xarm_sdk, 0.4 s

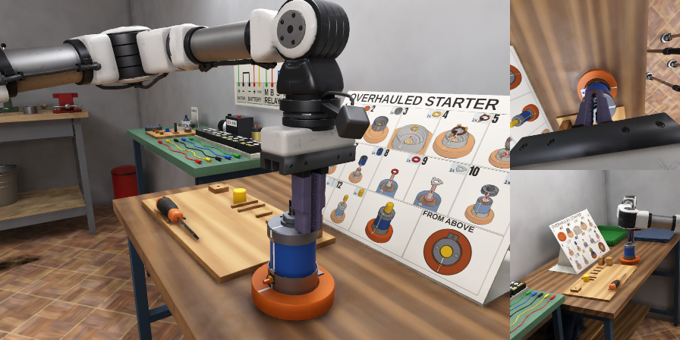R 598 -352 123, 0 -1 -100, -96 29 0, 8. Camera 241 -568 298, 74 63 -25, 64 -77 -2
arm.set_servo_cartesian([598.2, -352.1, 123.0, -179.8, -0.5, -106.9])
arm.set_gripper_position(59)

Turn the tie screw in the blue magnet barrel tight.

arm.set_servo_cartesian([594.7, -350.1, 123.9, -179.6, -0.3, -144.8])
arm.set_gripper_position(175)
